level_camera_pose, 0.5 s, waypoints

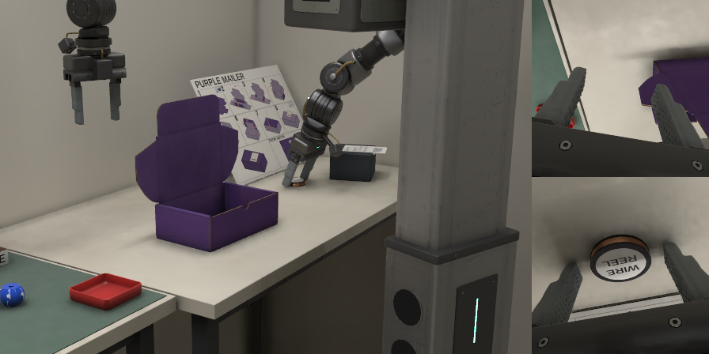R 81 524 2026, -31 93 21, -55 0 -84, 80. L -329 281 1565, 0 100 0, 80 0 60, 65. Base. Camera 540, 0 25 97, 100 0 0
R520631756469593521445500416080 L418570641500600500580500560065 B500500500

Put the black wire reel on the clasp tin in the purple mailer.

R520631756469593521445500416052
